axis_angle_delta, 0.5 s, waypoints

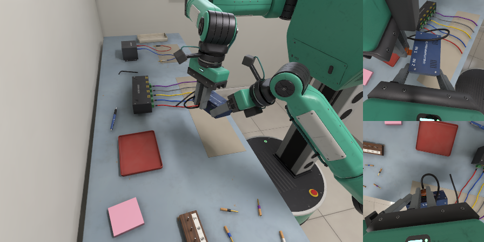R 616 42 185, 14 6 -99, 25 -97 -2, 14. L 551 72 160, 36 -56 -75, -93 -24 -27, 70. Camera 863 474 555, -30 -68 -67, -93 37 3

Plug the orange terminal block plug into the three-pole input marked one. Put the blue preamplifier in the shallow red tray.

right position: -0.5 -0.1 0.0; gripper: 0.0
left position: 0.0 0.0 0.1; rotation: -0.92 -0.39 0.10 0.3; gripper: 6.0
